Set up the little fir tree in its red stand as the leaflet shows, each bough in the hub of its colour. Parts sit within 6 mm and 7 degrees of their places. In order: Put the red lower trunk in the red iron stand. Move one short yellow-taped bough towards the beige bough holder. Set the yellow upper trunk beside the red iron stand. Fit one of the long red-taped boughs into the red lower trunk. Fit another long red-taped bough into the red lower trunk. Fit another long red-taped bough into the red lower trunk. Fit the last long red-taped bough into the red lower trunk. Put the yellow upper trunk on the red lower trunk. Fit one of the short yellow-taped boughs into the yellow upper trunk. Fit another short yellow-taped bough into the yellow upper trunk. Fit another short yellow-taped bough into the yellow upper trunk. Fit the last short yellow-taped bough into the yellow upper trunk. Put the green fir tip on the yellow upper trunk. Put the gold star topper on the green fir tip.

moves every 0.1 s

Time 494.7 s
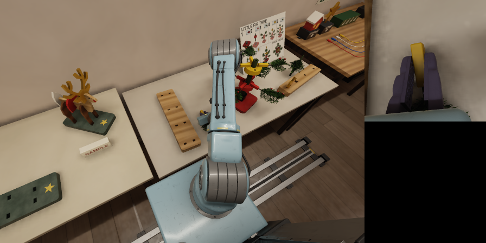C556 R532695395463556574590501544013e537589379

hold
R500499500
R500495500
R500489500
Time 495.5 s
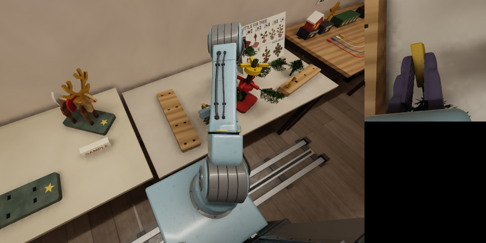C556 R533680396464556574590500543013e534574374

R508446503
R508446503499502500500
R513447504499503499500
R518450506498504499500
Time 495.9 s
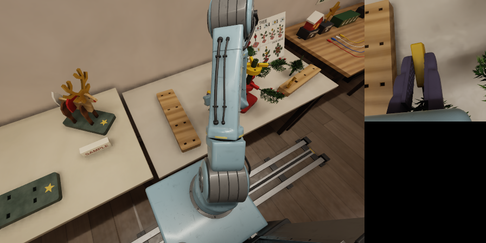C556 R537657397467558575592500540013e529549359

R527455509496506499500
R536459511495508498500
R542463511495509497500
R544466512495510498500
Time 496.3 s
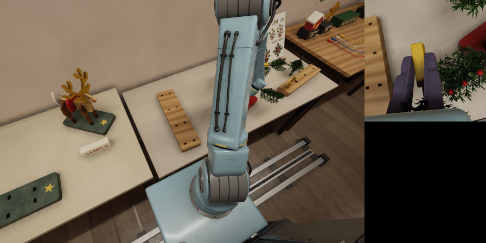C556 R554637402478564573596500528013e530535343

R546469512494510498500
R548473511494510498500
R551483511493511498500
R552493513493512498500
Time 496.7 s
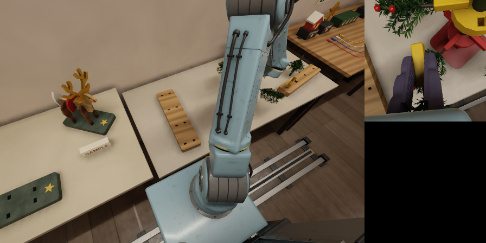C556 R575627406491572569599500513013e534531338

R551499517493511499500
R546501518494510499500
R535501515495508499500
R520501511497505500500
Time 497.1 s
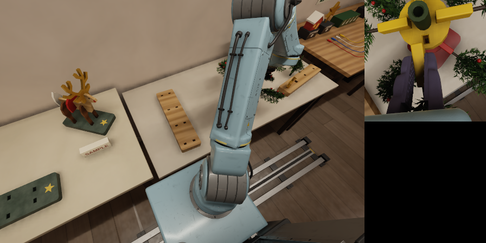C556 R593627413501577563600499500013e540537344

R509500506499503500500
hold
R499500500
hold
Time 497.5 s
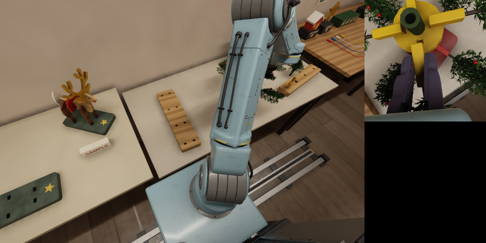C556 R594628414502578563600499498013e540538346

R499501501
R498502503499499500500
R498504507
R498506508499499499500
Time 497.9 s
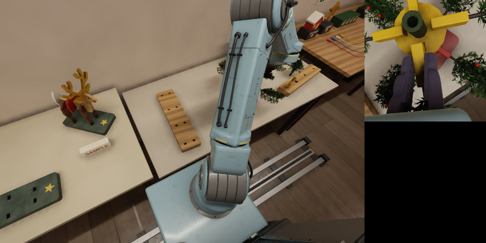C556 R594629416501578562600499499013e540539347

R498507507
R498507504
R500508501500499500500
R500511499
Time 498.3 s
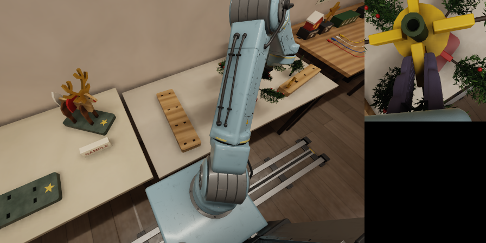C556 R593632417501578562600499500013e540541349

R500514499
R500511499
R501506499
R500503500
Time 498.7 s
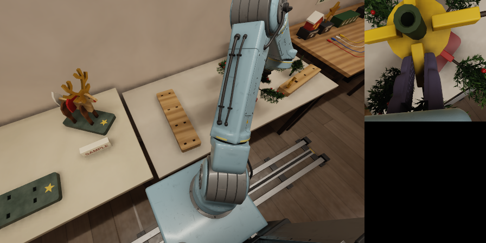C556 R593636417501578562600499500013e541543351

R500502500
hold
hold
R500502500499500500531
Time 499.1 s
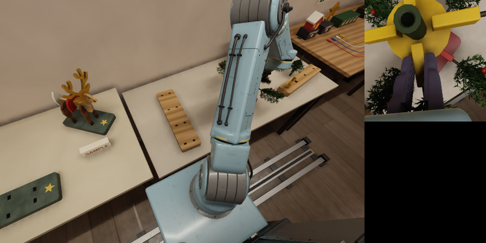C556 R593636417501578562600499500013e541543351

hold
hold
hold
R500499500
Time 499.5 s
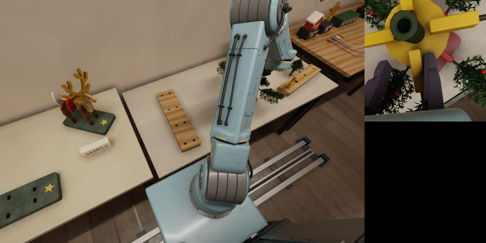C556 R593637417501579562600499500044e541543352

hold
hold
R501498499
R503493497
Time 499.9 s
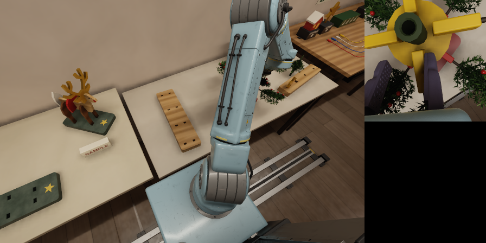C556 R593636417501579562600499500044e541543351

R505481491
R505471487
R504470488
R502476493
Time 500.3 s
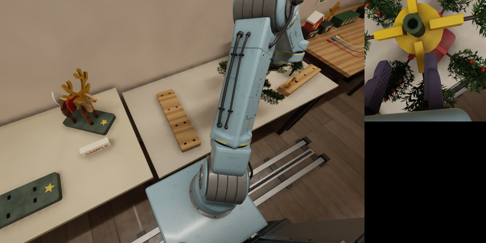C556 R595625412501579562600499500044e541537345

R501487498
hold
hold
R499500500
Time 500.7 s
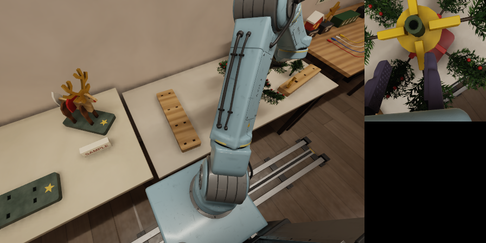C556 R595623412501579562600499500044e540535343

hold
R500500500 B500498500
B500493500
B501488500
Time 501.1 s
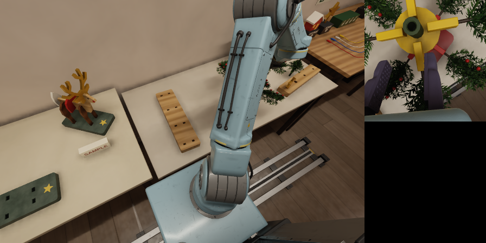C556 R595622412501579562600499500044e539535343

B501483500
B500478500
B500473500
B500468500
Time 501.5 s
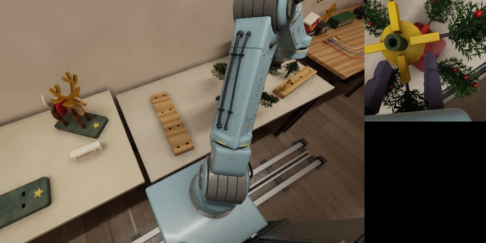C556 R595622412501579562600499500044e538535342

B500464500
B501461500
B501457500
B500453501
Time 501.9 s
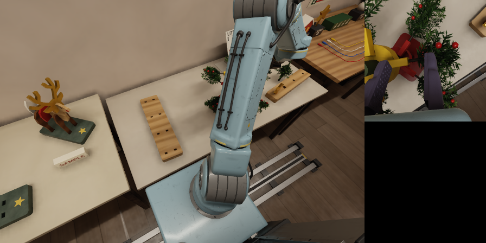C556 R595623412501579562600499500044e538535342

B500448501
B501444500
B501443500
B500439500
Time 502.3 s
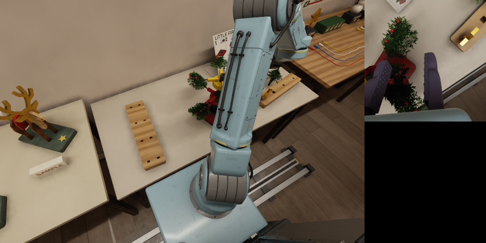C556 R595623412501579562600499500044e537535341

B500436500
B501433500
B501433501
B500430501
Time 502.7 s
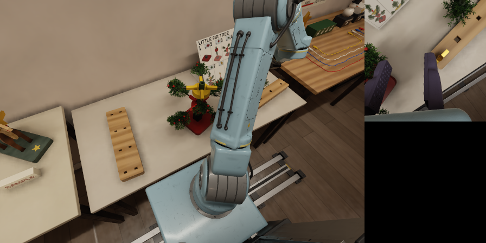C556 R595623412501579562600499500044e537535341

B500430500
B501428500
B501428500
B500428501
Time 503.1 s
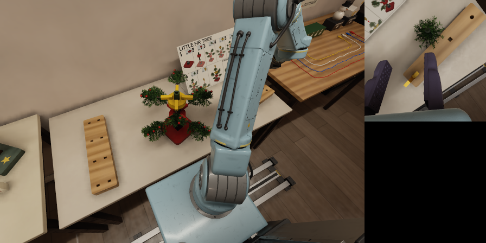C556 R595623412501579562600499500044e536535341

B500428501
B501427500
B501428500
B500429500
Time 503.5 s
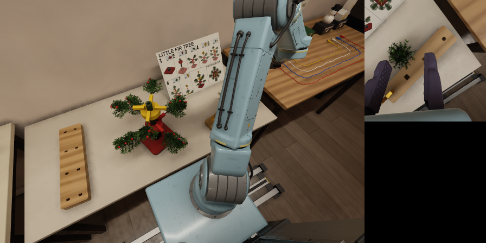C556 R595623412501579562600499500044e536535341

B500432500
B500432500
B500434501
B501437501
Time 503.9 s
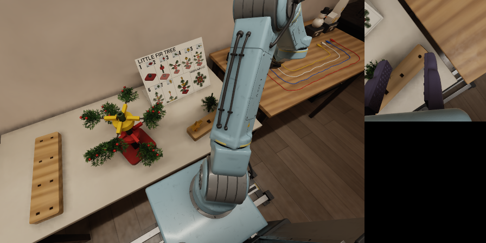C556 R595622412501579562600499500044e537535341

B501439500
B500443500
B500446500
B500449500
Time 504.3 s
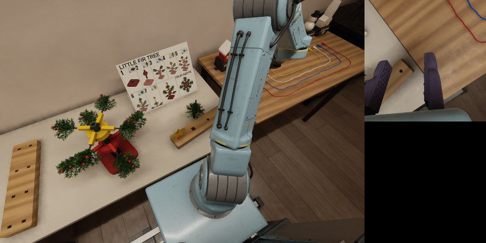C556 R595623412501579562600499500044e537535341

B500452500
B500457501
B500461501
B500465500
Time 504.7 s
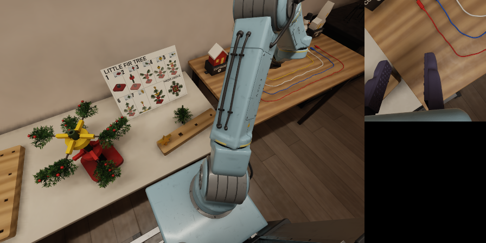C556 R595623412501579562600499500044e538535342

B500469500
B500474500
B500479500
B500484500
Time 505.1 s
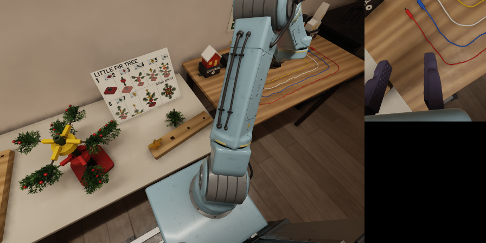C556 R595623412501579562600499500044e539535342

B500489500
B500494500
hold
hold
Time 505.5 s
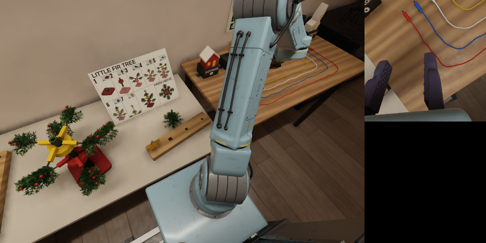C556 R595623412501579562600499500044e540535343

R494500498501497500500
R486501496502494500500
R474501493503490500500
R464502490504485501500
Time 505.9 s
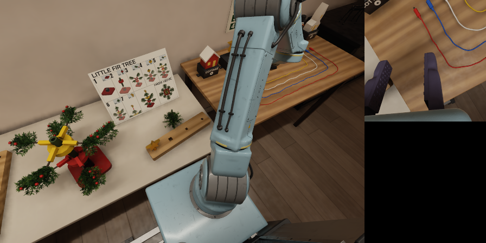C556 R587623410494576564599498512044e539533340

R458503489505482501500
R457505488505482502500
R455506488504482502500
R455507487504481502500
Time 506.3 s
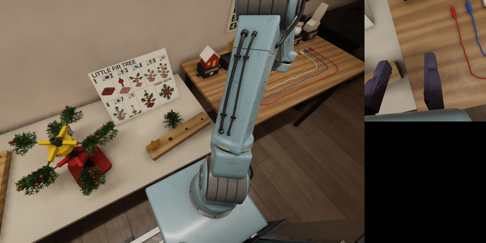C556 R568625405474571565592499538044e538530336

R454508486503480502500
R454510486503480502500
R455512486502481502500
R456513486501481502500
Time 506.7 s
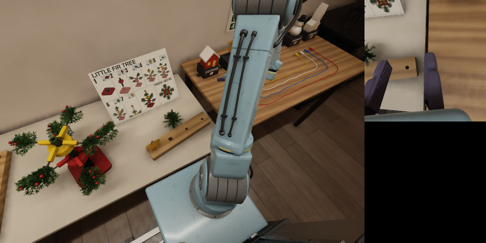C556 R548629399454568557578499563044e536529335

R455514486501481502500
R454515485501481502500
R454517485501480502500
R455518485500480501500
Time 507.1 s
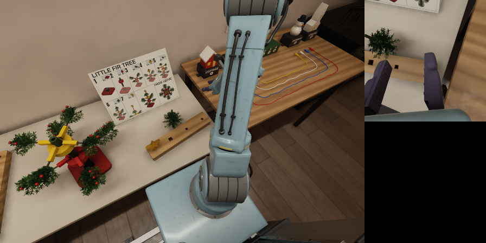C556 R528636392438566543556499583044e533532339

R456520484499481500500
R455520484499481500500e482512516
R455522484500480500500e479514518
R455523484500480500500
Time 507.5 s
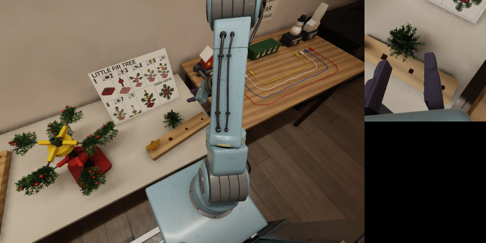C556 R508646385428566522529499596044e526537346

R457523484499481499500
R461522486499483499500
R470518489499487499500
R482512493500492500500
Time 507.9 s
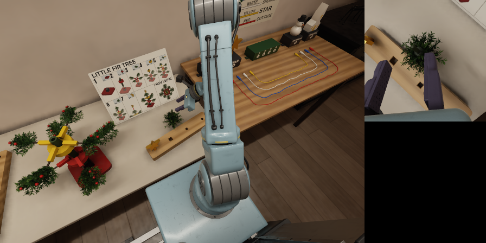C556 R495653380426567506509500600044e517543352

R492505497500496500500
hold
R500500500
hold
R500501500
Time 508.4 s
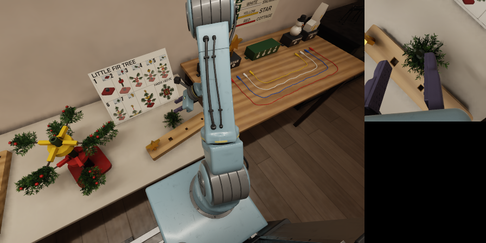C556 R492655380426567504505500600044e516544353

R498504499
R496509498
R493515497
R490520496
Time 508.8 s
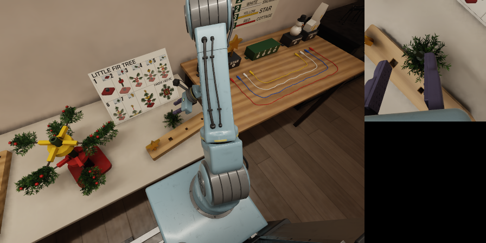C556 R491658379426567504505500600044e515547356

R490520496
R492516496
R494511496
R497506497
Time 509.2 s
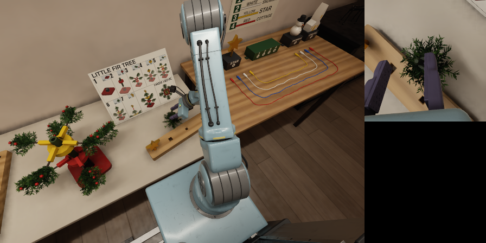C556 R487666377426567504505500600044e512553360

hold
hold
hold
R500500500501500500460
R500500500501500500460
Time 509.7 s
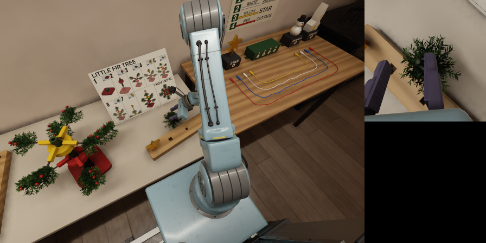C556 R487666377426567504505500600043e512553360

R499500500500500500460
R500500500500500500467
R500500500
hold
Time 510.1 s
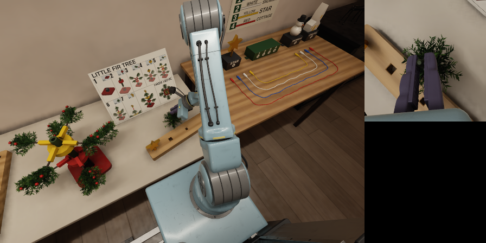C556 R487666377426567504505499600007e512553360

hold
hold
R500498500
R500495500
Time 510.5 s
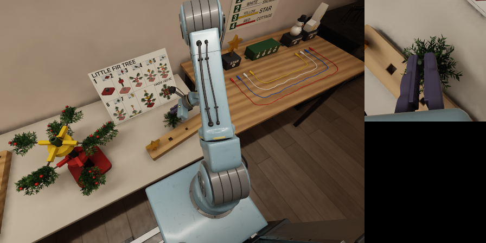C556 R487666377426567504505499600006e512553360

R500488500
R500481500
R498474499
R494468498
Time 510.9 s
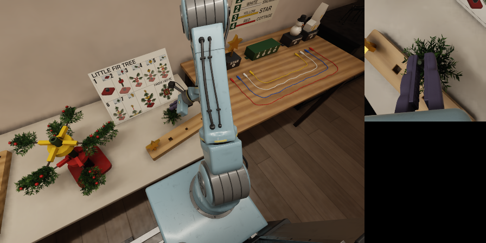C556 R486656377426567505505499600006e512546354

R486464495500499500500
R476462491500498500500
R468461488500497500500
R463461487500496500500
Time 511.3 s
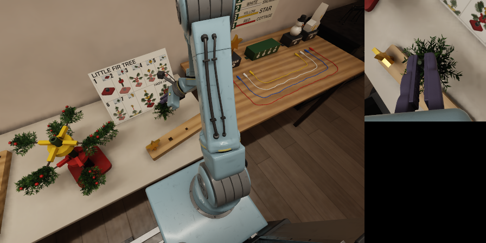C556 R475640372426567502502499600006e510533339

R461462486500496500500
R460463486500496500500
R459463485500496501500
R460465485500496501500
